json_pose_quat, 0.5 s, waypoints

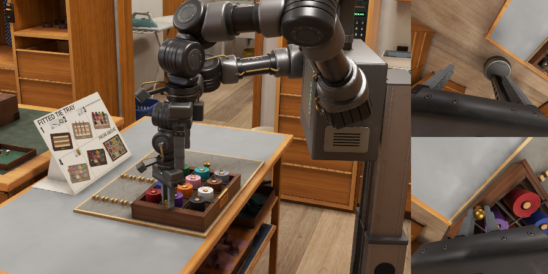R 545 -6 89, 0 0 -100, 64 -77 0, 23. L 449 473 445, 0 0 -100, 0 -100 0, 110. Base. Camera 328 1629 894, 6 -94 -34, -100 -6 0
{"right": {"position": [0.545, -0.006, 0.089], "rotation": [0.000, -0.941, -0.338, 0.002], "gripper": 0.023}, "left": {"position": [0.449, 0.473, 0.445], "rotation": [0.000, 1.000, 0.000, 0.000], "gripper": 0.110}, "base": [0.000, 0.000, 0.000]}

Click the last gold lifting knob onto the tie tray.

{"right": {"position": [0.545, -0.006, 0.081], "rotation": [0.000, -0.941, -0.338, 0.001], "gripper": 0.013}, "left": {"position": [0.449, 0.473, 0.444]}}
